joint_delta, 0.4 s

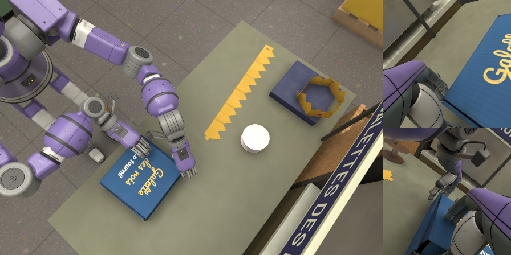R joints 111 12 -98 110 27 -93 100, 516 76 85, 27 1 -96, 96 1 27, 68, tips 15 5 125, 21 88 126, 4 88 126, -13 87 122. L joints 89 23 -46 67 51 -67 0, 682 114 53, 0 0 -100, -88 48 0, 48, tips 15 -15 124, 21 -78 126, 4 -78 125, -12 -79 121. Torso joints 390. Base. Camera 825 -4 1018, -20 25 -95, 79 61 0

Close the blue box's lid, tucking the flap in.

R503499515497534497483499t500500499i500500500m500499500r500501500 L500500500500500500500501t500500500i500500499m500500500r500500500 B500500500
